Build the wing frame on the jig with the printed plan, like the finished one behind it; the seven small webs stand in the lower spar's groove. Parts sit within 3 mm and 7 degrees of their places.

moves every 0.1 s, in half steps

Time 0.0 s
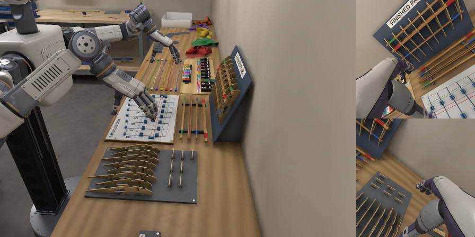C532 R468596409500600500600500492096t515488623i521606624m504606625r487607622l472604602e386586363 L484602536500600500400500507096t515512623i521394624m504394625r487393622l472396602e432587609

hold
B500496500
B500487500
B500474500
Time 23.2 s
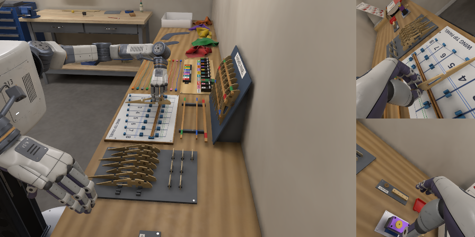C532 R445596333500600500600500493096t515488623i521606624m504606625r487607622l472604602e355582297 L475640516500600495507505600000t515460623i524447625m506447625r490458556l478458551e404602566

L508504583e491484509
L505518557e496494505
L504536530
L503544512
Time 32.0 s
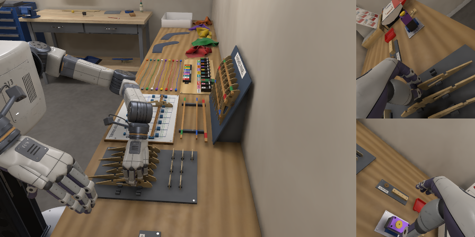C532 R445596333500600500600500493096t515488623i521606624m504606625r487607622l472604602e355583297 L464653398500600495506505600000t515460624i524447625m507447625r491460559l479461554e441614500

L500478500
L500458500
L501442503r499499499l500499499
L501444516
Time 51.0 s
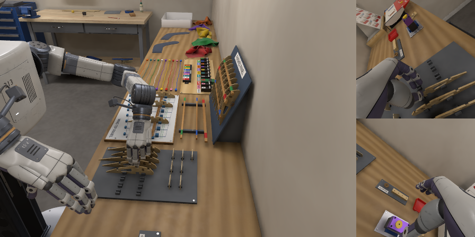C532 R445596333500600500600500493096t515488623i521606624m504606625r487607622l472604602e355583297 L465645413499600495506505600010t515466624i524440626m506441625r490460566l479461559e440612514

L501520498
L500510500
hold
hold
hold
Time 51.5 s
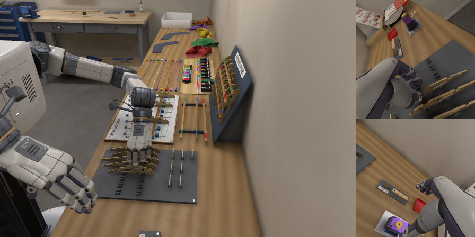C532 R445596333500600500600500493096t515488623i521606624m504606625r487607622l472604602e355583297 L465648413499600494506506600010t515466624i524440626m506441625r490460566l479461559e439613514

L499504502
L499512502
L500522500
L500526500
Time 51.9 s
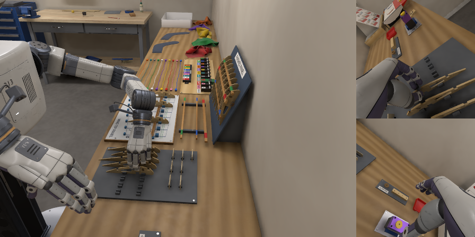C532 R445596333500600500600500493096t515488623i521606624m504606625r487607622l472604602e355583297 L465651413499600494506506600010t515466624i524440626m506441625r490460566l479461559e439615514

L500524500503502499500
L500516500
L500506500500500500500
hold
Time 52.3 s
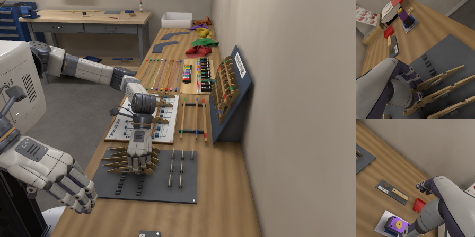C532 R445596333500600500600500493096t515488623i521606624m504606625r487607622l472604602e355583297 L465654413500600495507505600010t515466624i524440626m506441625r490460566l479461559e438616514

hold
L500500500t500495500i500506500m500504500
hold
Lt500495500i500507499m500505500
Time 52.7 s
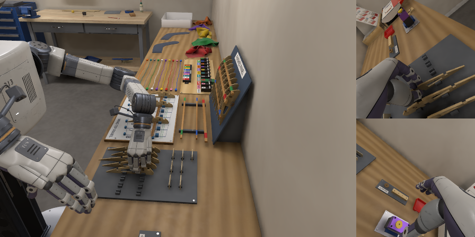C532 R445596333500600500600500493096t515488623i521606624m504606625r487607622l472604602e355583297 L465654413499600495507505600003t515462624i524444626m506444625r490460566l479461559e438616514

Lt500495500i500505499m500505500
Lt500499500i499502500m500501500
Lt501494498i498503499m500501499r500500499l500500499
Lt501488495i498506497m500504497r500500497l500500497
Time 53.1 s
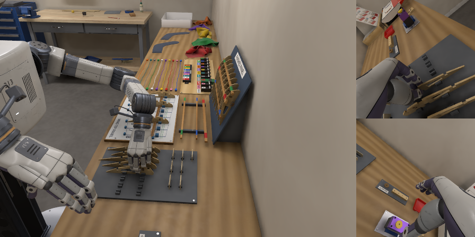C532 R445596333500600500600500493096t515488623i521606624m504606625r487607622l472604602e355583297 L465654413499600495507505600000t515461625i524446626m506446625r490460565l478461559e438616514

L500498500t502485494i498508497m499506497l501500497
L500492500r500500497
L500486500r500500497l501499498
L500472500t501487495i498509497m500506497l500500498e508478502
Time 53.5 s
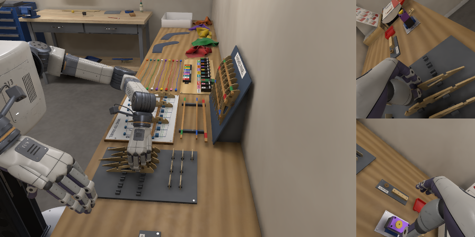C532 R445596333500600500600500493096t515488623i521606624m504606625r487607622l472604602e355583297 L465652413499600495507505600000t515460624i524447626m506446625r490460561l479460556e438615514

L500452500r500500497l500500498
L501442507r500500497l500500498
L502446519
L506466540t502486495i498507497r500499498l500499498
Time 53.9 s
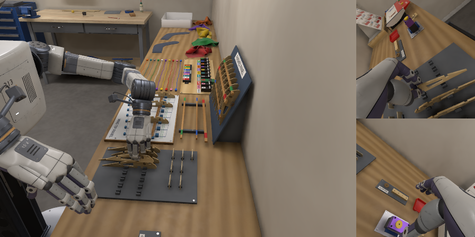C532 R445596333500600500600500493096t515488623i521606624m504606625r487607622l472604602e355583297 L465641416500600495507505600000t515460624i524448626m506446625r491460558l479460553e440609515

L510484564
L514496585
L514500599i499507497r499499499l500499499
L515502606
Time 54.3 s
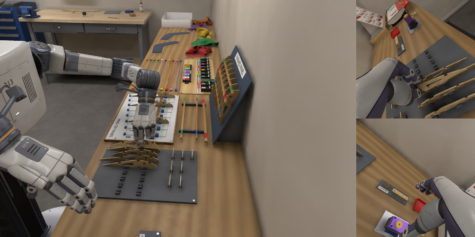C532 R445596333500600500600500493096t515488623i521606624m504606625r487607622l472604602e355583297 L468640431500600495507505600000t515460624i523447626m506446625r490459557l478459552e435609528

L516500609e460494578
L515500608r500499499e461490572
L516500604e460490563
L516504595e463494553
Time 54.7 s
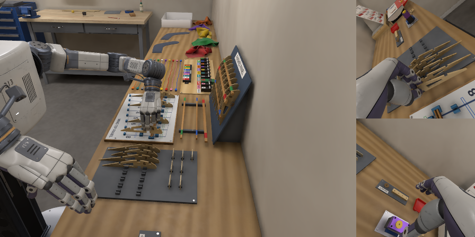C532 R445596333500600500600500493096t515488623i521606624m504606625r487607622l472604602e355583297 L471640454500600494507506600000t515460624i524447625m506446625r490458556l478458551e427608544

L513506578e467494542
L507518556
L506534531
L503542512
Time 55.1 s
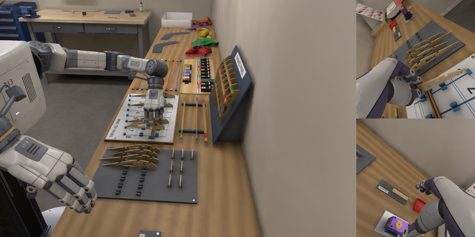C532 R445596333500600500600500493096t515488623i521606624m504606625r487607622l472604602e355582297 L473645467499600495507506600000t515460624i524447625m506446625r490458556l478458551e421608550

L501536503
L500522500
hold
hold
hold
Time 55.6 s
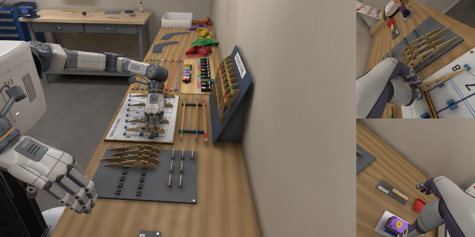C532 R445596333500600500600500493096t515488623i521606624m504606625r487607622l472604602e355582297 L473649467499600495507505600000t515460624i524447625m506446625r490458556l478458551e420610550

hold
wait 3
L501500498497496501500
L501504498493490501500
L500506500493490501500
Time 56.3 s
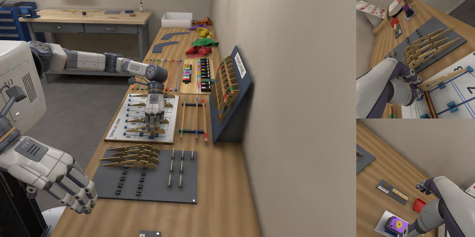C532 R445596333500600500600500493096t515488623i521606624m504606625r487607622l472604602e355582297 L473649467499600492502508600000t515460624i524447625m506446625r490458556l478458551e419611551

L500508500
L500508500
L500510500
L500510500
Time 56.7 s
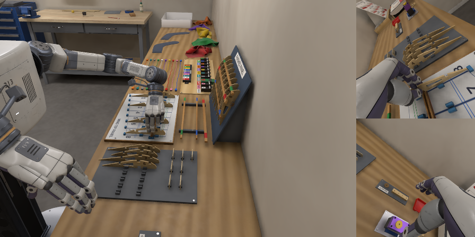C532 R445596333500600500600500493096t515488623i521606624m504606625r487607622l472604602e355582297 L473651467499600491501509600000t515460624i524448625m506446625r490458556l478458551e418612551

L500510500
L500510500
L500508500
L500506500
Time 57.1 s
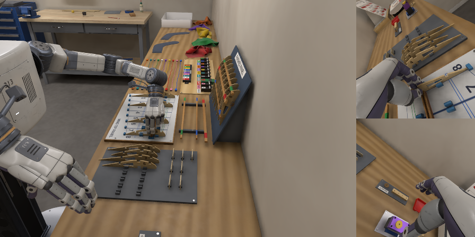C532 R445596333500600500600500493096t515488623i521606624m504606625r487607622l472604602e355582297 L473653467499600491501509600000t515460624i524447625m506446625r490458556l478458551e418613551

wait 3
Lt501493498i499503499m500503499
Lt499500500i500501500m500501500
Lt500502500i500498500m500498500
Lt500504500i500495500m500496500
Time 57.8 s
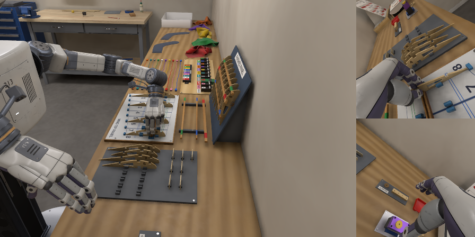C532 R445596333500600500600500493096t515488623i521606624m504606625r487607622l472604602e355582297 L473653467499600491501509600000t515462624i524447626m506446625r490458556l478458551e418613551

Li500494500m500496499
Lm500497500r500500501l500500501
Li500498500r500500503
Lr500501503l501502505
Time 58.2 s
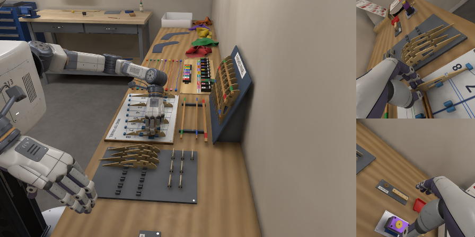C532 R445596333500600500600500493096t515488623i521606624m504606625r487607622l472604602e355582297 L473653467499600491501509600008t514465624i524441626m506442625r490458557l478458552e418613551

L500496500t500501500r500502507l500501503
L500488500l501503504
L501472498m500499500l501502503
L499454497r500500502
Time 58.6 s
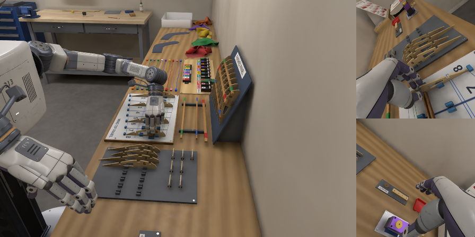C532 R445596333500600500600500493096t515488623i521606624m504606625r487607622l472604602e355582297 L473650467499600491501509600010t515466624i524441626m506441625r490460564l479462557e419612551

L497448488r500500502
L495454472l500499501
L492470450502502501500
L489484429l500499501e534492463
